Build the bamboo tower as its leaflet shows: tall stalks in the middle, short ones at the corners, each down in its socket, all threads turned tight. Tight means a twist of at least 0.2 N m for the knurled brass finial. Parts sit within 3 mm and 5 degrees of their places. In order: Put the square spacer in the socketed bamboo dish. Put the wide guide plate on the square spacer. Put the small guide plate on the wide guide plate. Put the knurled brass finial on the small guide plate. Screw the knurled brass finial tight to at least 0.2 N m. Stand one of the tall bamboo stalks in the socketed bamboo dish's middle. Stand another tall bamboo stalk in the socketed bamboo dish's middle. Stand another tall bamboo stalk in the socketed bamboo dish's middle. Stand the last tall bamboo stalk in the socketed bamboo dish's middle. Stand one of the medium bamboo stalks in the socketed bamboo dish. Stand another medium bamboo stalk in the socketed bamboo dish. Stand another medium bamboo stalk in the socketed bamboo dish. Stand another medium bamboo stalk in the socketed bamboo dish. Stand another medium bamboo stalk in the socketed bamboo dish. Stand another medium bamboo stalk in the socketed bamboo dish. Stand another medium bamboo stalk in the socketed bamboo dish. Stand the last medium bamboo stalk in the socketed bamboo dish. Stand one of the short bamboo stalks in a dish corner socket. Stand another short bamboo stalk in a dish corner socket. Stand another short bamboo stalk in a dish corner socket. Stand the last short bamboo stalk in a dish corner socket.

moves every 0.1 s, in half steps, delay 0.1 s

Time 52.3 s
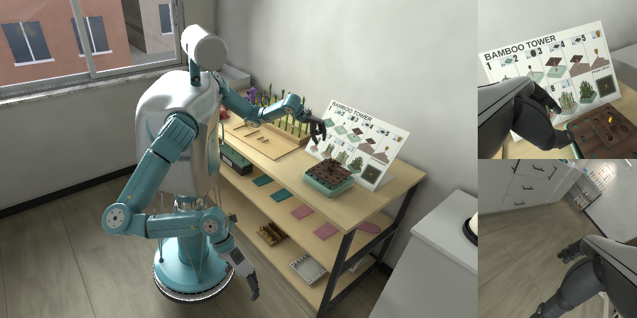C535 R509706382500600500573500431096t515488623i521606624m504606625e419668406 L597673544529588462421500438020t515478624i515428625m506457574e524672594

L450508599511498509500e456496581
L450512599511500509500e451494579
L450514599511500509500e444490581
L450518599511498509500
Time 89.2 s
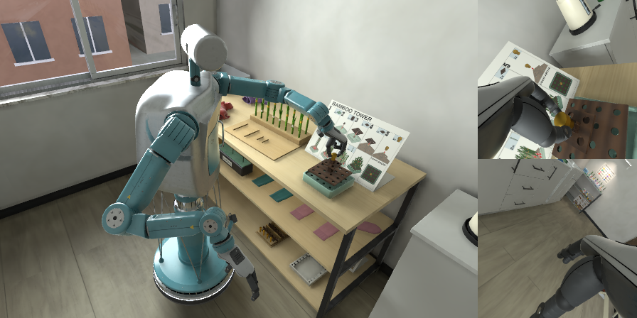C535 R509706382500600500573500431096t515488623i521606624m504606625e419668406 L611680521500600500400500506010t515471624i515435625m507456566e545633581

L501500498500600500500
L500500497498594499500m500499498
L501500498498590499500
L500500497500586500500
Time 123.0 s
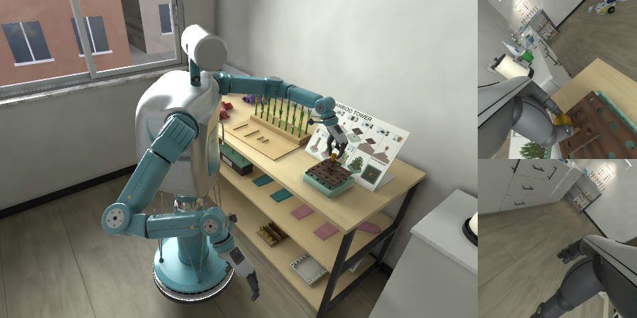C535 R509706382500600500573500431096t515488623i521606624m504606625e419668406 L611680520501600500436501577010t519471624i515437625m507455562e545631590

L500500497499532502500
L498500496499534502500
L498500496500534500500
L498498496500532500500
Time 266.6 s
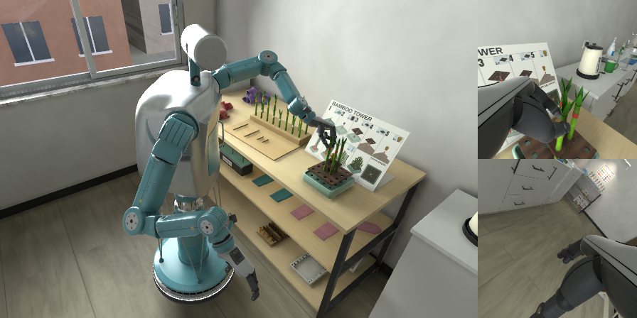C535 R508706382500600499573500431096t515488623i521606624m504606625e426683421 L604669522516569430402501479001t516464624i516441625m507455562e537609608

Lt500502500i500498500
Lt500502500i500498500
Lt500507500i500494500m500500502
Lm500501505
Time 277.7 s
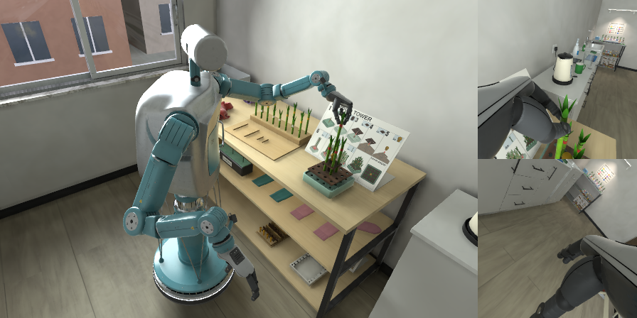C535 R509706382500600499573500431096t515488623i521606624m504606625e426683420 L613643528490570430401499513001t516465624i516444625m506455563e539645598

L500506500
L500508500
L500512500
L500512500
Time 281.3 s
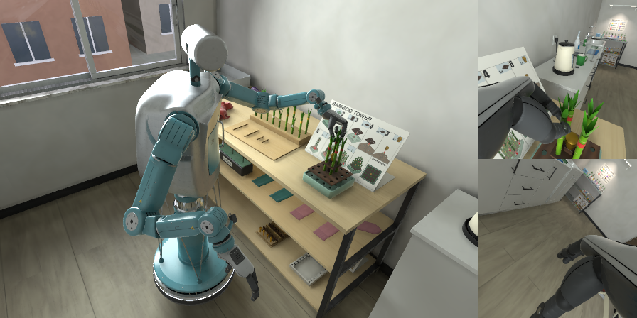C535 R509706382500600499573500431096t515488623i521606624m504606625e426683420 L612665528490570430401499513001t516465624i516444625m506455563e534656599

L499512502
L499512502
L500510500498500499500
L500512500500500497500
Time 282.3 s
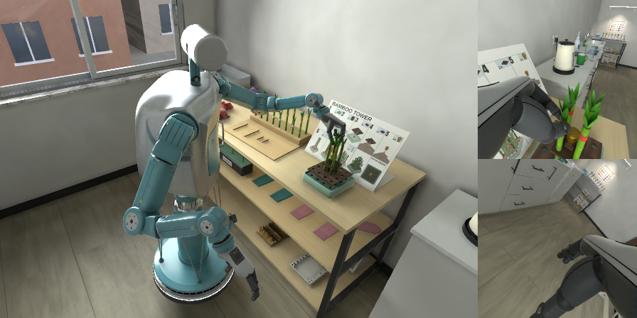C535 R509706382500600499573500431096t515488623i521606624m504606625e426683420 L612669528491570430401500513001t516465624i516443625m506455563e532658600

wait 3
Li501508498
Lt500496499i500503499
Lt500501500i500500499
Li500499500
Lt500502500i500499500
Lt500502500i500498500
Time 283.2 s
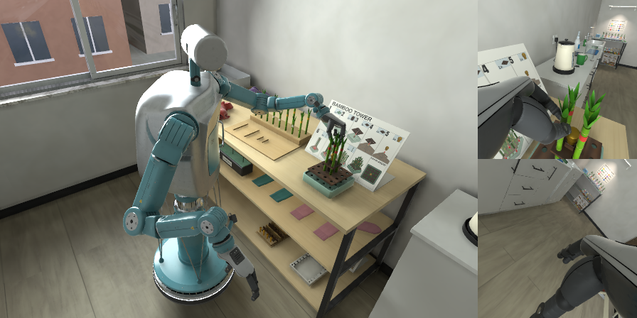C535 R509706382500600499573500431096t515488623i521606624m504606625e426683420 L612669528491570430401500513003t516467624i516442626m506455563e532658600

Lt500505500i499495500m500500501
Lt500506500i499492500m500500502
Lt499504500m500501507
Lm500501505
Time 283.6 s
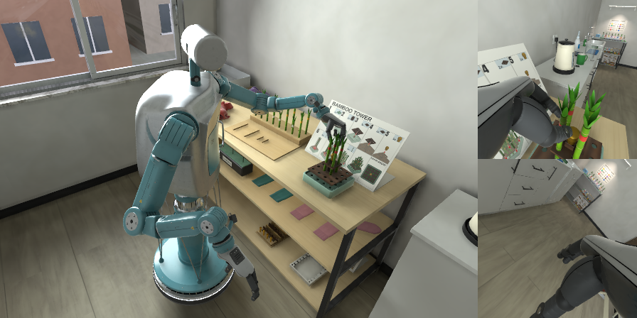C535 R509706382500600499573500431096t515488623i521606624m504606625e426683420 L612669528491571430401500513011t516472624i515436626m506455564e532658600

Li500499500m500501507
Lm500500505
L502500501m500500505
L502494510
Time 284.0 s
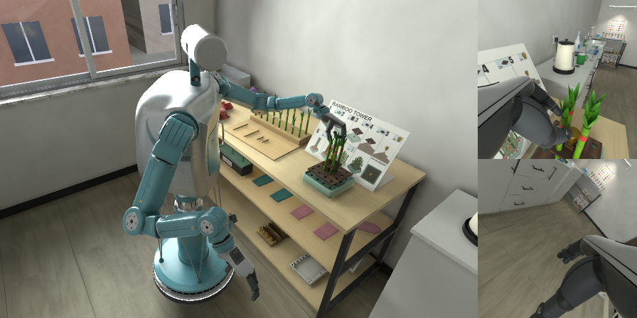C535 R509706382500600499573500431096t515488623i521606624m504606625e426683420 L612669528491570430401500513013t515473624i515433626m507457571e532658600

L503484518
L503472534
L503462549500498500500
L494458567498494496500
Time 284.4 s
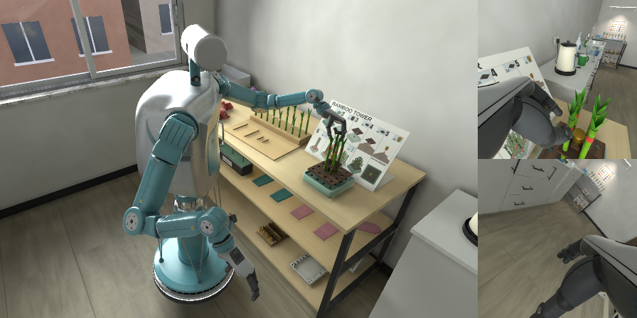C535 R509706382500600499573500431096t515488623i521606624m504606625e426683420 L613665533491570430401500513013t515473624i515433626m507457574e532657602

L481458583498490493500
L466466594498488490500
L458472598497486487500
L454478600496484489500
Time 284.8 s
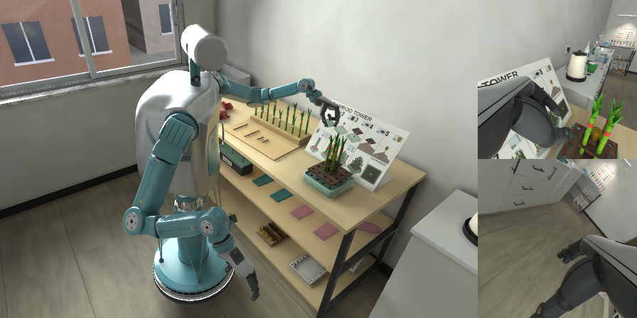C535 R509706382500600499573500431096t515488623i521606624m504606625e426683420 L608656551501570428400507505013t515473624i515433626m507456574e526655614

L454480600496484489500
L454482600496482492500
L454486600495482493500
L454490600497482495500
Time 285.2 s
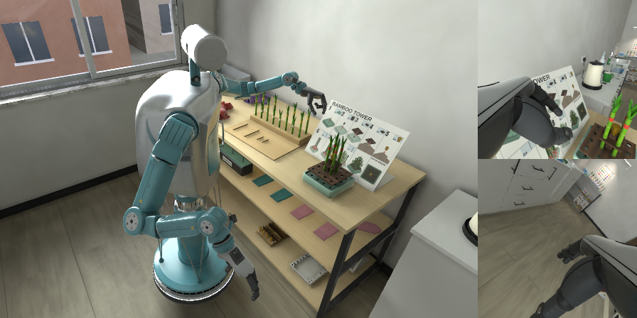C535 R509706382500600500573500431096t515488623i521606624m504606625e426683420 L598652573516567428401514491013t515473624i515433626m507456574e508654632

L455492595497482497500e411470551
L456496594497482500500e419498529
L455504598496482502500e423524512
L454512602496480505500e430538499
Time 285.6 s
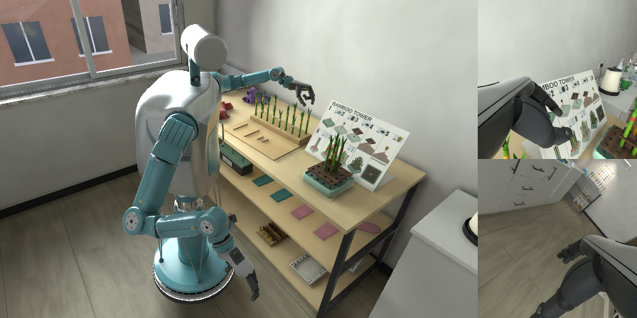C535 R508706382500600500573500431096t515488623i521606624m504606625e426683421 L589650593527565429404516478013t515473624i515433626m507456574e489649642

L456516604499480507500
L456520601500480510500
L454524600498482512500
L454532600500482513500
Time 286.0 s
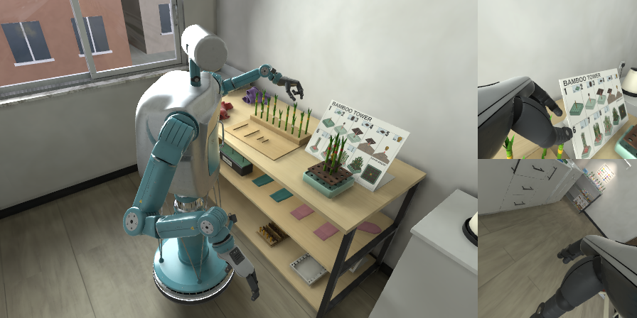C535 R509706382500600500573500431096t515488623i521606624m504606625e426683420 L579653614534565432407511464013t515473624i515433626m507456574e476656641

L454540597501482514500
L458556579501482514500
L465572562500482513500
L479576535500484510500
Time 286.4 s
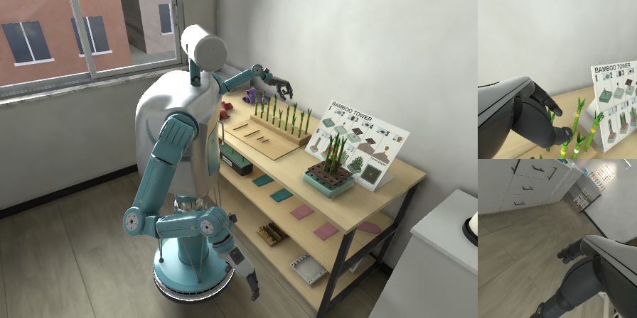C535 R509706382500600499573500431096t515488623i521606624m504606625e427683420 L570663632537569437412504453013t515473624i515433626m507456574e467661639

L492568509502490507500
L502552491502494504500
L507532485
L507516488
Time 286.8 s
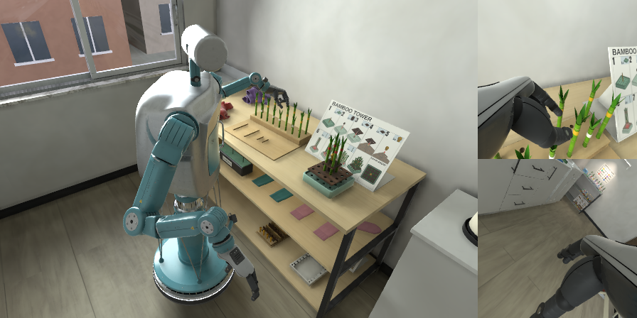C535 R509706382500600499573500431096t515488623i521606624m504606625e427683420 L569675634538570440415500447013t515473624i515433626m507456574e463666635

hold
hold
hold
L509512486
L516526474
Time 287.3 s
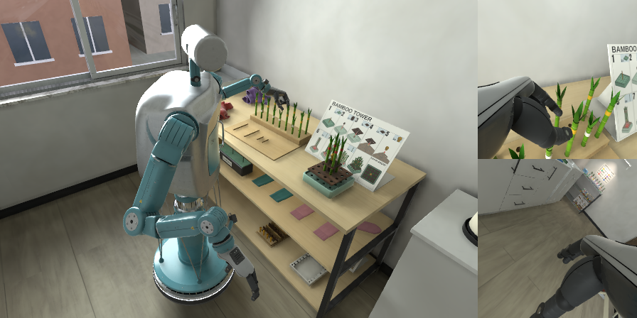C535 R509706382500600499573500431096t515488623i521606624m504606625e427683420 L570677633538570440416500446013t515473624i515433626m507456574e463667634

L516528472
L512520479
L507512488
hold
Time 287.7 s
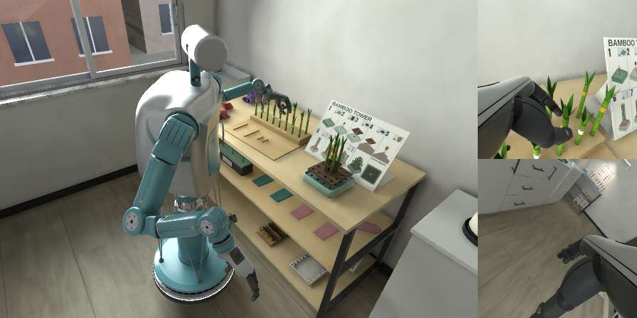C535 R509706382500600499573500431096t515488623i521606624m504606625e427683420 L573682628538570440416500446013t515473624i515433626m507456574e464669633

hold
hold
Lt500495500i500506500
hold
Lt500495500i500506500
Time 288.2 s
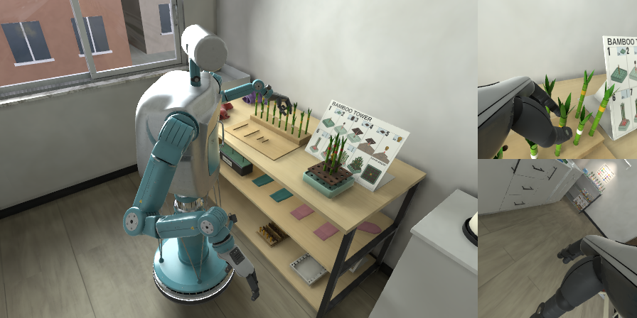C535 R509706382500600499573500431096t515488623i521606624m504606625e427683420 L573682627538570440416500446010t515471624i515436626m507456574e465669633

Lt500495500i501506500
Lt500496500i501506500
Lt500496500i501507500
Lt500498499i500503499
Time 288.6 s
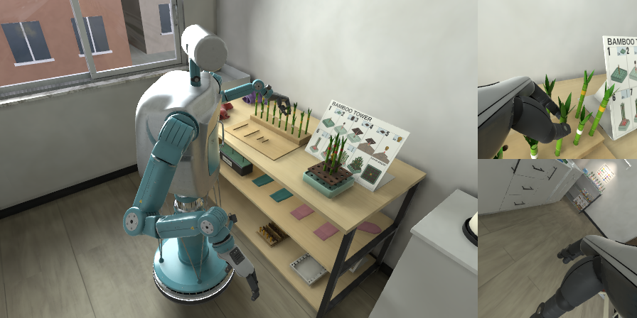C535 R509706382500600499573500431096t515488623i521606624m504606625e427683420 L573682627538570440416500446002t515466625i516442626m507456574e465669633

Lt501494498i501507497m500500499
Lt501489496i502510495m500500497
Lt501488496i502511496
L500492500m500500497
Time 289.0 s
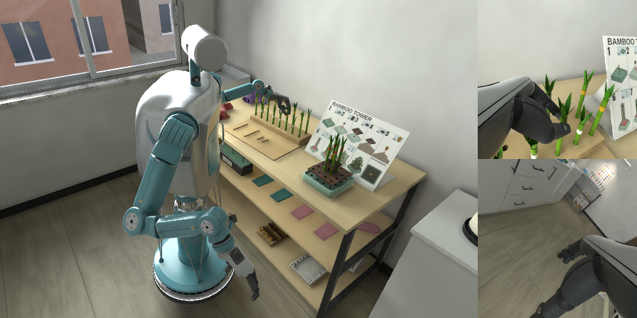C535 R509706382500600499573500431096t515488623i521606624m504606625e427683420 L573682627538570440416500446000t515465624i516444625m507456572e465669633

L500480500m500500497
L500462500m500500497
L500444500m500500497e507472519
L496432486e506474518
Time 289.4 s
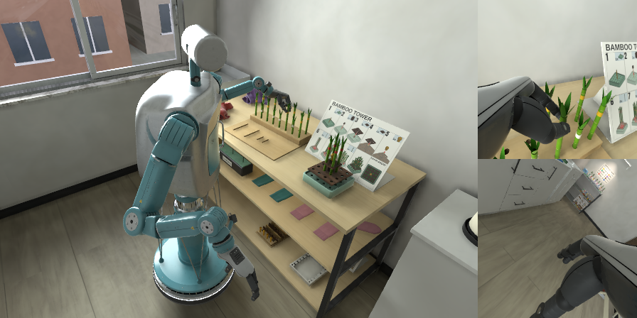C535 R509706382500600499573500431096t515488623i521606624m504606625e427683420 L573676627538570440416500446000t515465624i516443626m507456569e465668634

L488426464499500494500m500500497e501488508
L489434439498500490500
L498452415497500487500
L511468402497500487500m500500497
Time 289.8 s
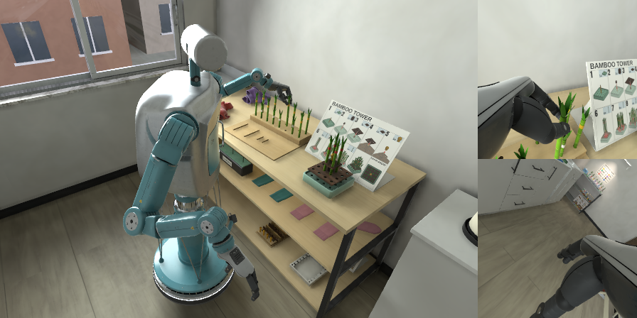C535 R508706382500600499573500431096t515488623i521606624m504606625e427683420 L571662618542568440416504446000t515465624i516443626m507456566e466665636

L522478399497500487500
L532482399497500487500
L537486398497502487500
L537488398
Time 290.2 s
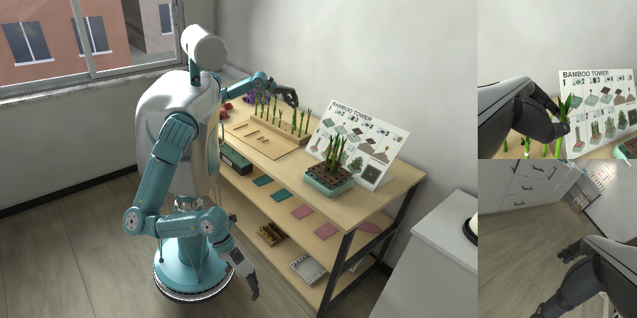C535 R509706382500600499573500431096t515488623i521606624m504606625e427683420 L577657597548563439417511446000t515465624i516443626m507456563e472667635

L534490399498500496500
L533488397
L530488398499500502500
L529490396501502506500
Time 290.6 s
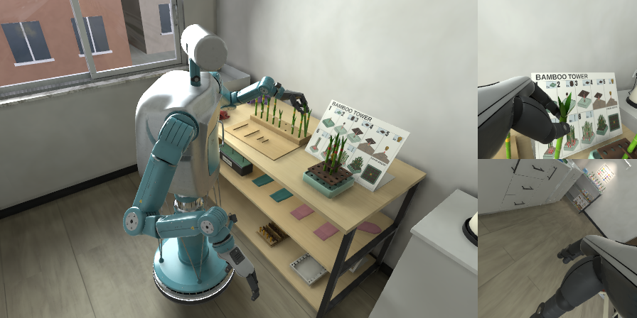C535 R509706382500600499573500431096t515488623i521606624m504606625e427683420 L585655575549562439417513446000t515465624i516443626m507456563e489669630

L527490395502502510500
L527492395501500511500
L526494394501500511500
L527502398503502513500
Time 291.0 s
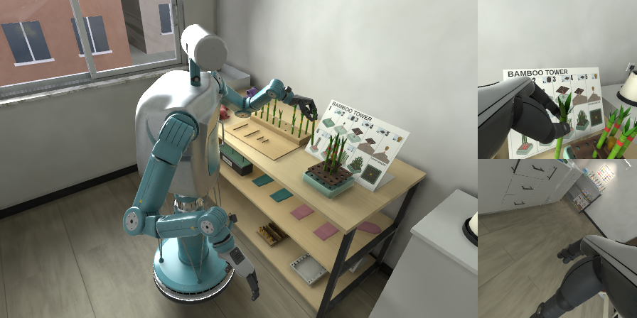C535 R509706382500600499573500431096t515488623i521606624m504606625e427683420 L591653553545565439416507446000t515465624i516443626m507456563e511671616

L529512405503502513500
L527524421501500511500
L523534441
L516536462500500503500
